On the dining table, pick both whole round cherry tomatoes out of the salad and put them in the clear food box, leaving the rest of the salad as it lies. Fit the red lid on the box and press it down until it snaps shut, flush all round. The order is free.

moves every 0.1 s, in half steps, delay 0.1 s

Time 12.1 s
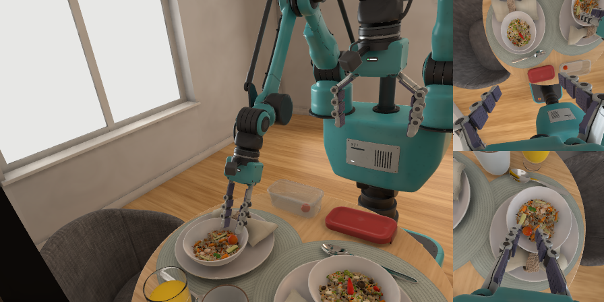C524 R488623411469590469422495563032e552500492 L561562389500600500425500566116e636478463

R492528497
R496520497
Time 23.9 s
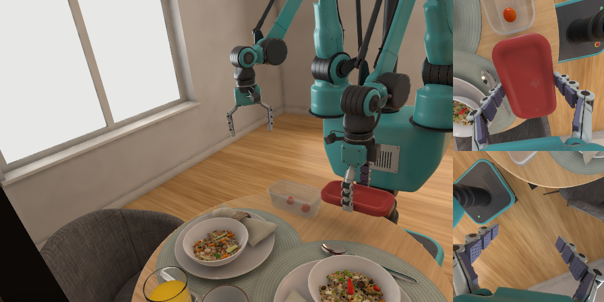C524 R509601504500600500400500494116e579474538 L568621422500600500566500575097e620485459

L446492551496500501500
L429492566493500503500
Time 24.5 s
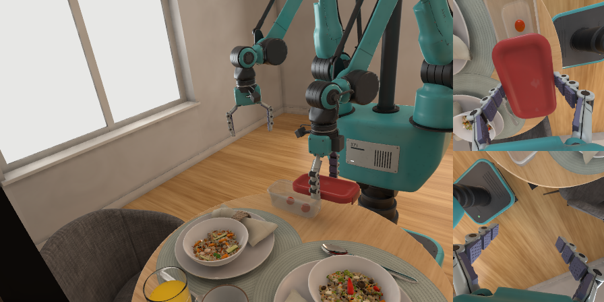C524 R509601504500600500400500494116e579474538 L550620438499600494566505575097e614486466

L416498578495500503500
L433508563497500504500
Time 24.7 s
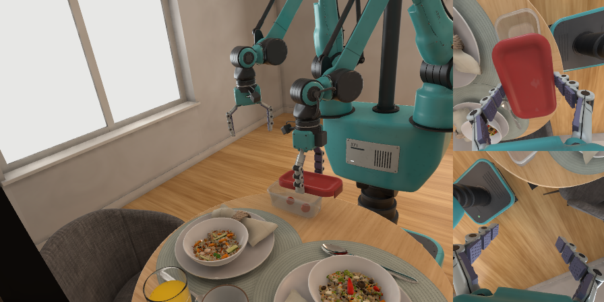C524 R509601504500600500400500494116e579474538 L541619445498600492566507574097e611487470

L458520539
L478528520
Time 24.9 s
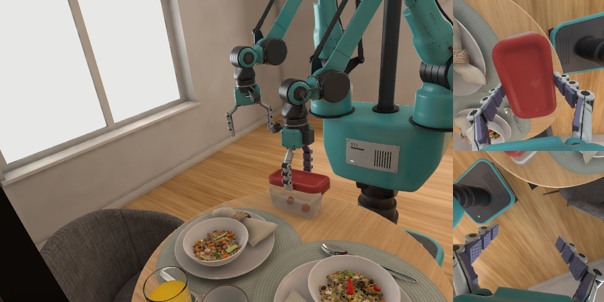C524 R509601504500600500400500494116e579474538 L535620450498600491566509574097e608489472

L492528509
L502526502
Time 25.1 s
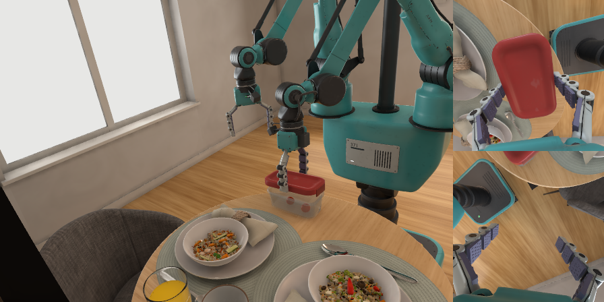C524 R509601504500600500400500494116e580474538 L533623452497600491566509574097e605491473

L502520500
L504516499
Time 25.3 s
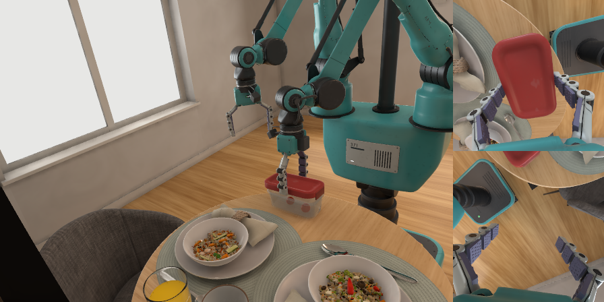C524 R509601504500600500400500494116e580474538 L533626452497600491566509574097e603492473

L503508494
L504504491
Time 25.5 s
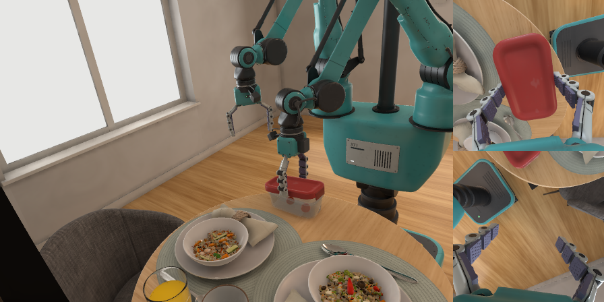C524 R509601504500600500400500494116e580474538 L533627452497600491566509574097e602493472

L503500486
L503500486
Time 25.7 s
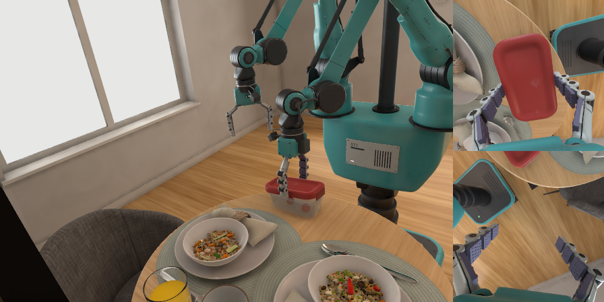C524 R509601504500600500400500494116e579474538 L534627451497600491566509574097e602493472

L502502488504500499500
L503504492509500498500
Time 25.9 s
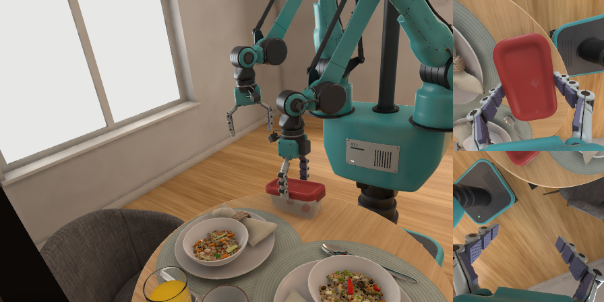C524 R509601504500600500400500494116e579474538 L533628450497600491566509574097e601494471

L503508494513500496500
L503510496515498497500
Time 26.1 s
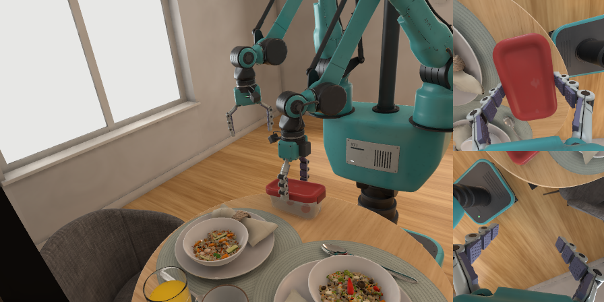C524 R509601504500600500400500494116e579474538 L534628450498600494567506574097e601494470

L503510496513498498500
L502510498
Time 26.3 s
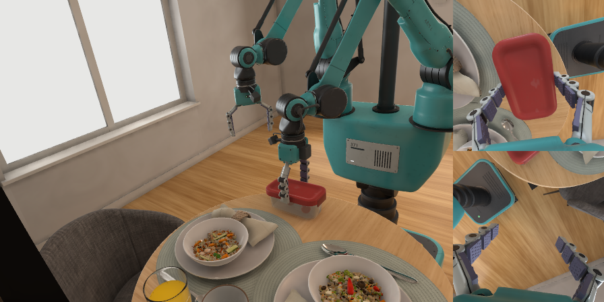C524 R509601504500600500400500494116e580474538 L534629449499600499566502575097e600495469

hold
hold
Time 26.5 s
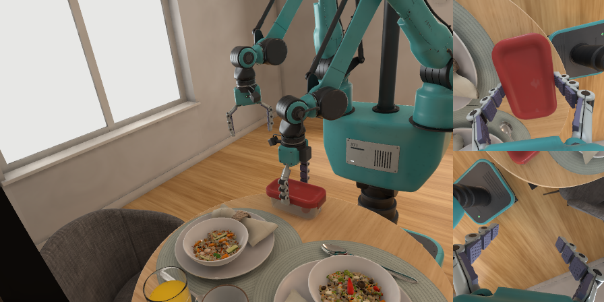C524 R509601504500600500400500494116e580474538 L534630449499600502566500575097e600496467

hold
L502498500500500500500
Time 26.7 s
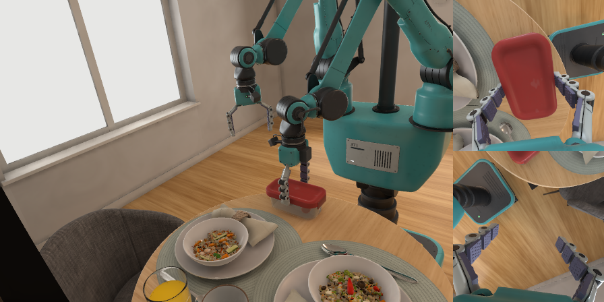C524 R509601504500600500400500494116e579474538 L534630449499600501566500575097e599496467

hold
hold
hold
L502496500
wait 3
L502498500500500500511
hold
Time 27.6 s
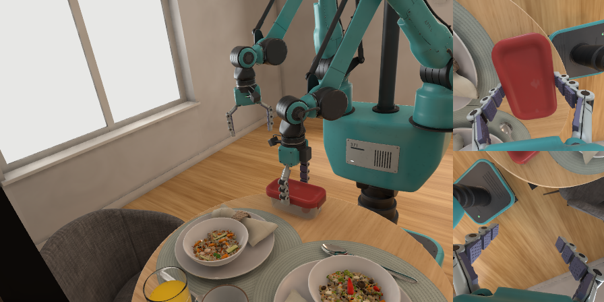C524 R509601504500600500400500494116e580474538 L534630449499600501566500575097e600496467

hold
hold
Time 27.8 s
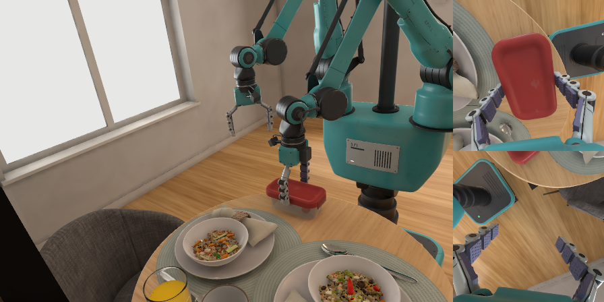C524 R509601504500600500400500494116e580474538 L534630449499600501566500575105e599496467

hold
L502490500
L502482500
